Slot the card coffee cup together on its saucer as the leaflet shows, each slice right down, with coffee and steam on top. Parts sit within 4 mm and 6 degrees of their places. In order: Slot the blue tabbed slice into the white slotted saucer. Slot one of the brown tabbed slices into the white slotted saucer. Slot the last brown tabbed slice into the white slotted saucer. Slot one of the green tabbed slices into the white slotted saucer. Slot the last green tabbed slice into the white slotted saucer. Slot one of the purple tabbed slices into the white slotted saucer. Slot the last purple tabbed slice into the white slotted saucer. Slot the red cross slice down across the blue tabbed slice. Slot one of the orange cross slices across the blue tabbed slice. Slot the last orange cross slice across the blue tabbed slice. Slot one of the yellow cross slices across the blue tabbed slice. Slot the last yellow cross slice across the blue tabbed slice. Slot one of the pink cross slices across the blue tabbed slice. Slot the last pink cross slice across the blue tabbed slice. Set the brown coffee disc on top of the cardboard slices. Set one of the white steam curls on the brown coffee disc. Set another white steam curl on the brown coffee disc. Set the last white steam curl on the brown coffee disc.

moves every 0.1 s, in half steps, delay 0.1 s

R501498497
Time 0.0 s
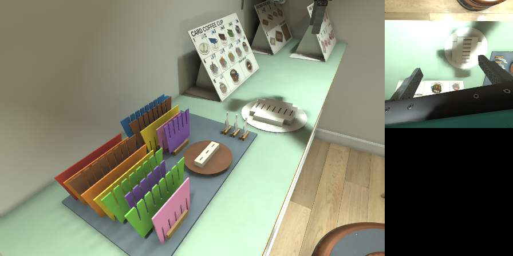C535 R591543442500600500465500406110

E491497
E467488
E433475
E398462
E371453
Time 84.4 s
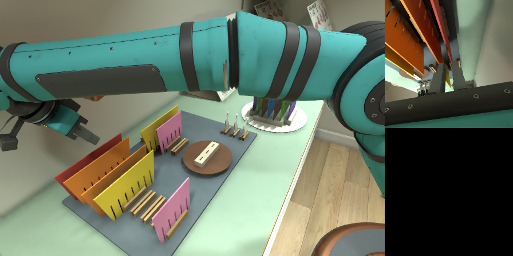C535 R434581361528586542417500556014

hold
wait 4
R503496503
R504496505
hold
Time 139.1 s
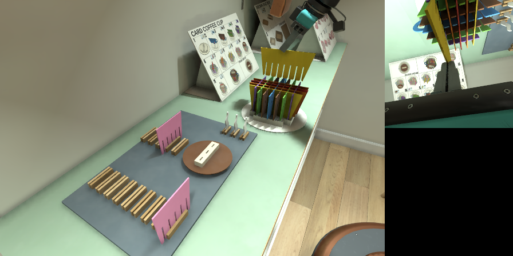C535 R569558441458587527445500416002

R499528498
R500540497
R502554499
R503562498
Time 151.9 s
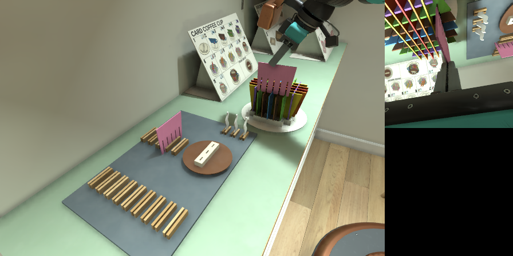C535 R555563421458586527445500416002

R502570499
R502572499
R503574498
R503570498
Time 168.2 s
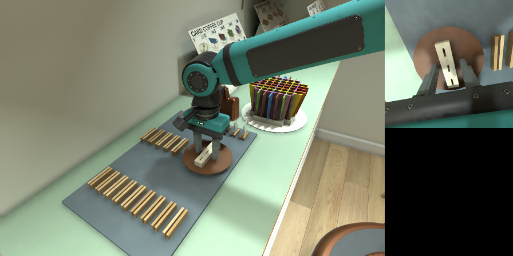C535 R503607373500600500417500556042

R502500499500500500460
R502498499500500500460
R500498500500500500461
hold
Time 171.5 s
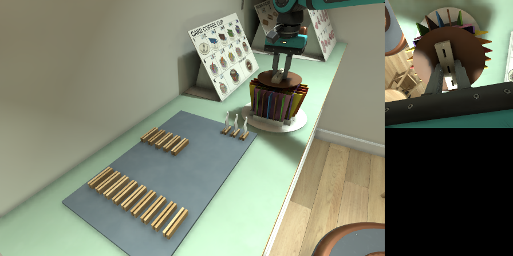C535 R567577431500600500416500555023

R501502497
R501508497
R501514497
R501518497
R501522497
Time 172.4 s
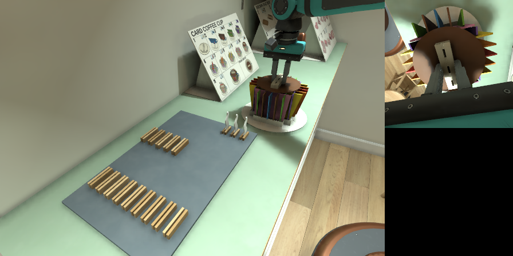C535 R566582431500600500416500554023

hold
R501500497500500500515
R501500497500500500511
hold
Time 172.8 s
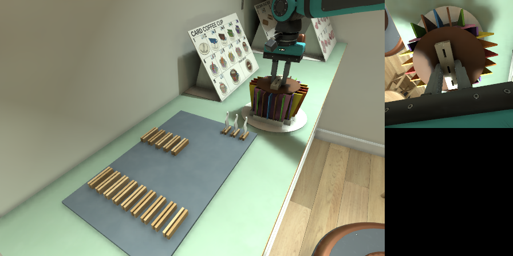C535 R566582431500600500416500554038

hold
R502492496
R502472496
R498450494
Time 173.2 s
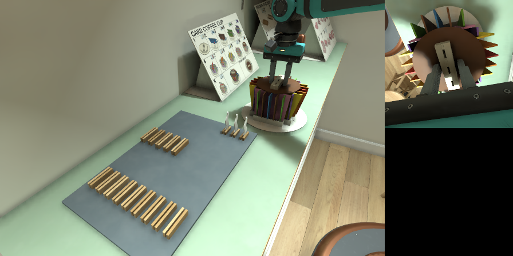C535 R566582431500600500416501554034

R479436475
R454438451500502500500
R429454424
R410472406
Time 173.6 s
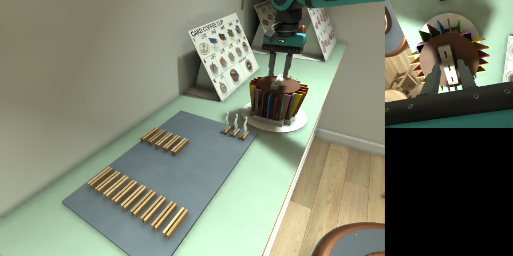C535 R561573426500600500417500555034

R400488396
R395496389500502500480
R395504389
R400514393
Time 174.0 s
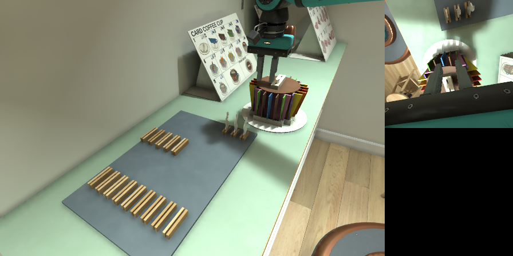C535 R546572410501600500417501556014

R419540412499502503500
R442568436
R467584462
R485584481
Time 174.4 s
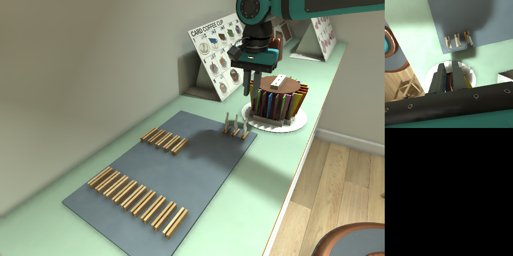C535 R535580399501600501417500556014

R496560491
hold
R502512499
R502502499
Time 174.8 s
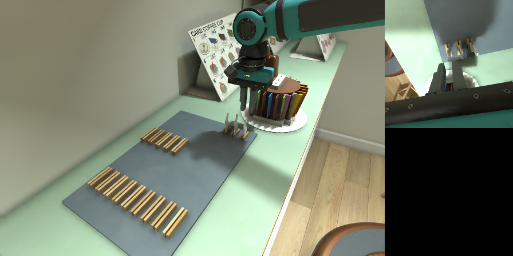C535 R534588398500600500417500556014

hold
hold
R501518497
R501538497
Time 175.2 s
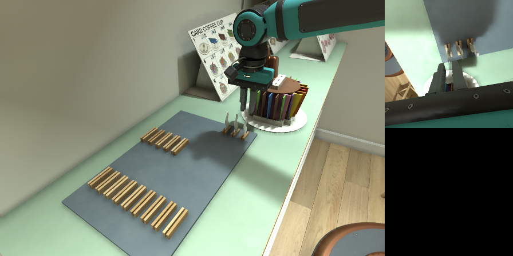C535 R534588398500600500417500556014

R501554497
R502556499
R502540499
hold
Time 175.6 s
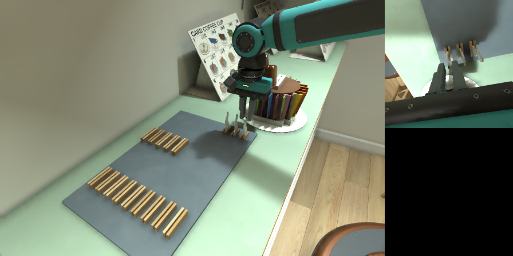C535 R534596398500600500417500556014

hold
R501500497500498500486
hold
hold
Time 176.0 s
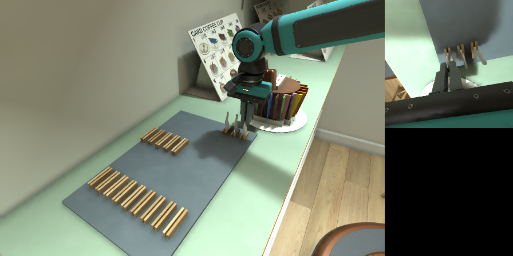C535 R534598398500600500417500556002

R502498499500500500500
R502494499
R502474499
R502450499
R502414499
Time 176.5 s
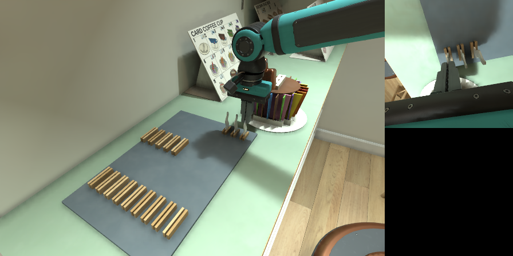C535 R534595398500600500417500556002

R502388499
R501370497
R502362499
R512364507
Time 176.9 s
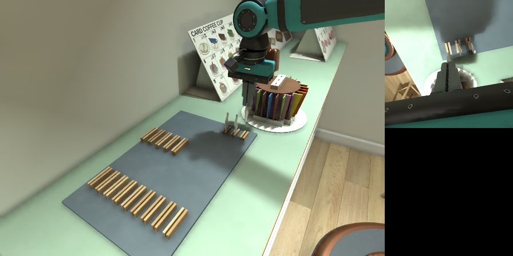C535 R534578398500600500417500556002

R526372521
R549398544
R571428566
R589460582500498500500
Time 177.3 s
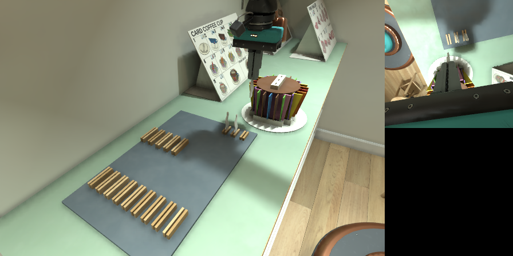C535 R539561403500600500417500556002

R598482591
R601496593
R599504591502498499500
R585516578
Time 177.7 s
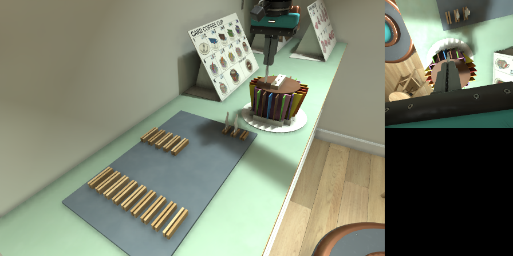C535 R554559417499600499417500555002

R566524560
R543524536
hold
hold
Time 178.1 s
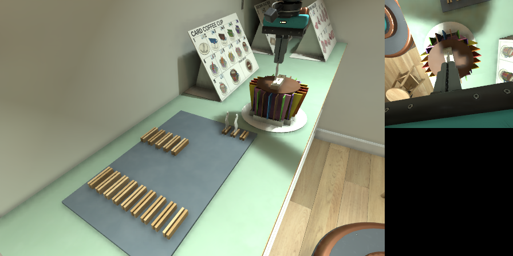C535 R562562425500600500416500555002

hold
hold
R501504497
R501510497
R501516497
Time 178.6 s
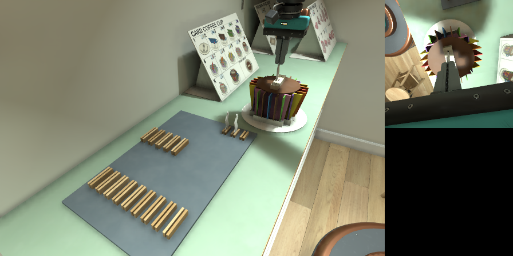C535 R562563425500600500416500555002

R501520497
R501524497
R502528496
R503522498
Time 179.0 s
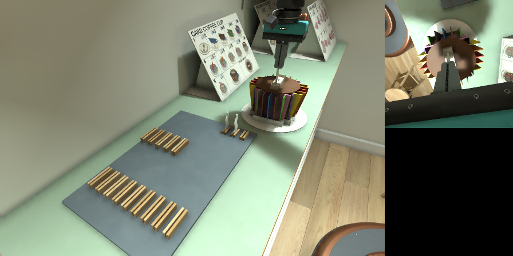C535 R562567425500600500416500555002

hold
R502504499
hold
hold
R501502497500500500514
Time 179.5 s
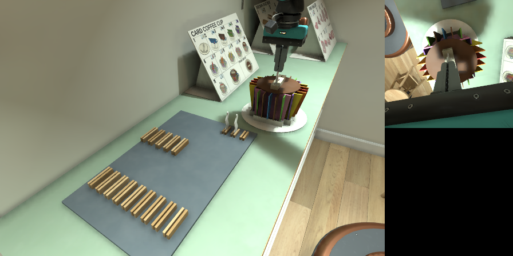C535 R563569425500600500416500555002

R501502497500500500512
R501500497
hold
R502484499
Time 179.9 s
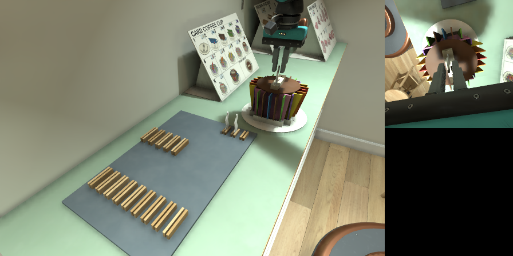C535 R563569425500600500416500555014

R502466499
R494444494
R480428484
R455432467
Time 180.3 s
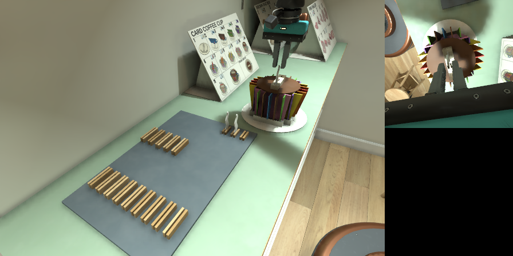C535 R562563425500600500416500555014

R426450448
R402472435500502500500
R389488425
R384496421
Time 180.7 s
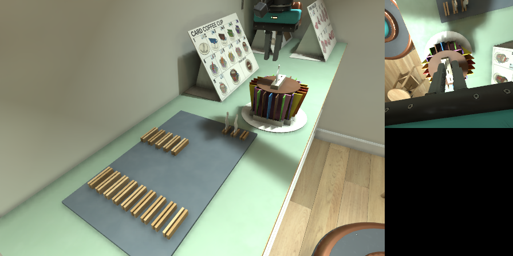C535 R549557417500600500417500555014

R382502420500502500500
R394518427
R410542437
R438570455
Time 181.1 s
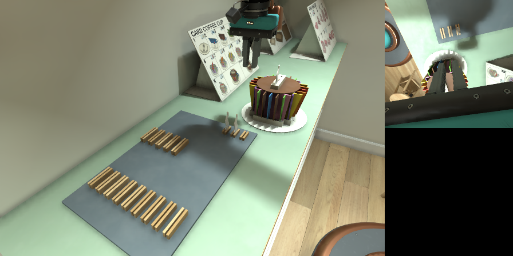C535 R532559406501600501417500556014

R465592473
R484606487
R497612495
R501608497
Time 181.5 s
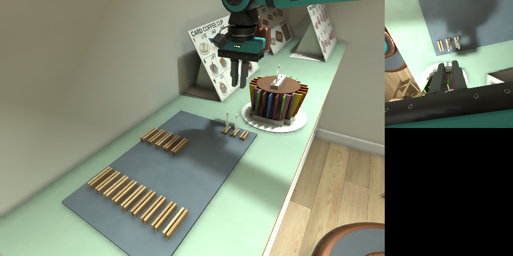C535 R527574402501600500417501556014

R502596499
R502570499
R502542499
hold
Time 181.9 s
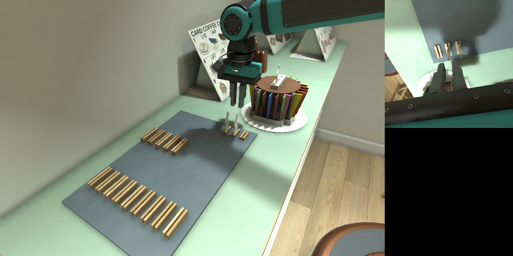C535 R527587402501600500417501556014

hold
hold
hold
R501518497
R502538496
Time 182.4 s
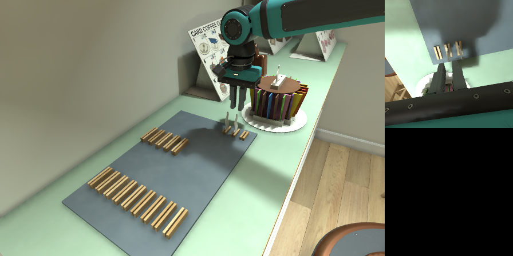C535 R528588402500600500417500556014

R502554496
R502554499
R502538499
R502522499
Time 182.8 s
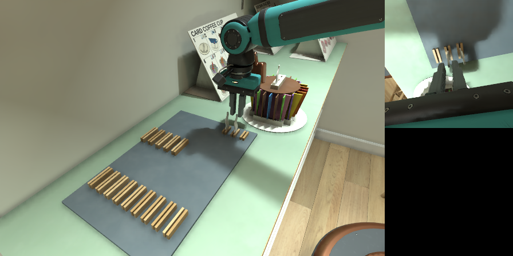C535 R528596402501600500417500556014

hold
R501500497500502500486
hold
hold
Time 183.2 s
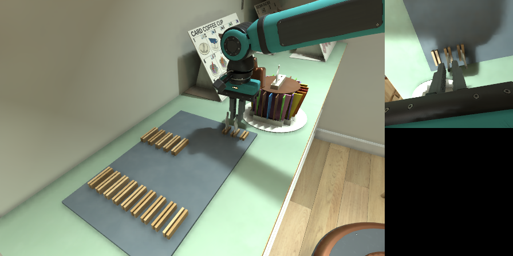C535 R528598402501600500417500556003

R502498499
R502494499
R502472499
R502444499
R502406499
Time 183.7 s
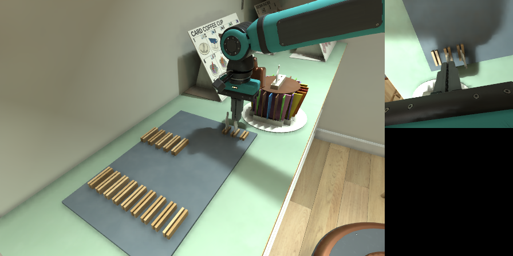C535 R528596402501600500418501557002

R502378499
R502358499
R501350497
R501348497
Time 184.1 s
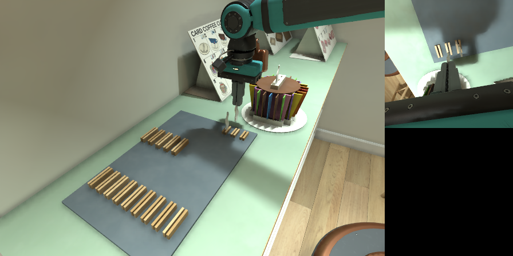C535 R528579402500600500418500557002

R503348498
R513352505
R527360518
R556390539500498500500
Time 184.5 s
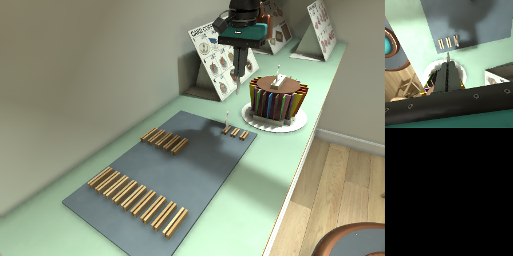C535 R528556403500600500418500557002

R582424560
R606458578500498500500
R618480585500498500500
R622492589
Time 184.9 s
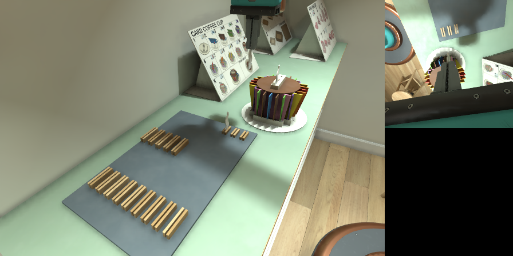C535 R540544412500600500417500556002

R622500589
R619512585502498499500
R608530577
R583560558
